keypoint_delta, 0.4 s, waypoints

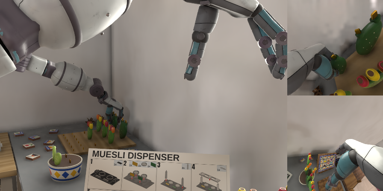R 153 69 550, 10 99 -3, 95 -10 -28, 119, tips 21 -14 152, 30 130 154, 6 130 155. L -174 550 1842, -12 96 25, -91 -1 -41, 12, tips 21 -42 153, 35 -74 156, 9 -74 154. Camera 629, 0 21 98, 100 -1 0

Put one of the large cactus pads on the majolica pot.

R500500500t500500500i500500500m500500500 L500484500510499504488499494t501488496i498509498m500505498
